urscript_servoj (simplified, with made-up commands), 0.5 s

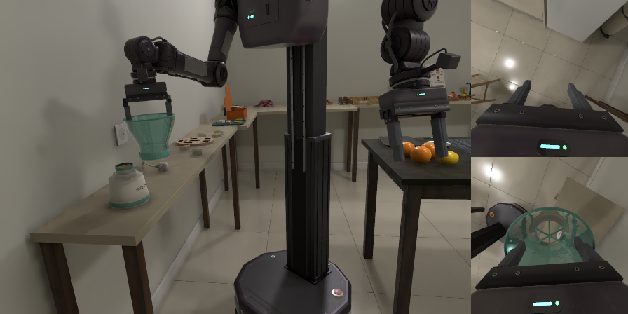R joints 25 -7 -23 80 14 -106 -60, 543 -51 250, 0 0 -100, 94 -34 0, 100. L joints -11 112 -48 110 -21 -15 162, 293 577 216, 19 29 -94, 85 -53 1, 76. Torso joints 945. Base. Camera 909 791 383, -60 -75 -26, -77 64 -6
right: servoj([0.4362, -0.1218, -0.3947, 1.3906, 0.2430, -1.8430, -1.0480])
right: rq_move(24)
left: servoj([-0.2003, 1.9515, -0.8335, 1.9186, -0.3659, -0.2679, 2.8218])
left: rq_move(79)
set_torso([0.945])
set_base([0.000, 0.000, 0.0000])

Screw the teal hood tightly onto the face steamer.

right: servoj([0.4374, -0.1260, -0.2934, 1.3714, 0.0777, -1.8192, -1.2947])
right: rq_move(12)
left: servoj([-0.2003, 1.9515, -0.8329, 1.9190, -0.3668, -0.2685, 2.8221])
set_base([0.000, 0.000, 0.0005])
